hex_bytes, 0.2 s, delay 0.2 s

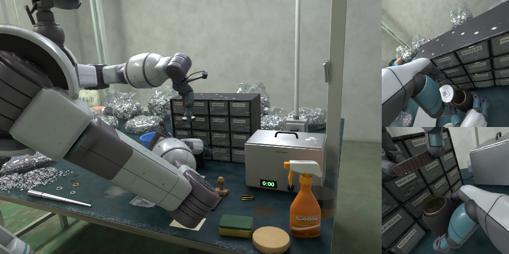R -22 494 1349, 2 61 79, 100 0 -3, 89, tips 22 2 153, 30 110 155, 6 112 154. L -32 318 1332, -1 100 -1, -2 -1 -100, 52, tips 22 -23 153, 30 -95 155, 6 -96 154. Camera 1293, -2 27 96, 100 7 0

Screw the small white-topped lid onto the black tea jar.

8008008008008008004F67FE8388018017FD7FE8017E5800800800800800800800B02800800800800800800800800800
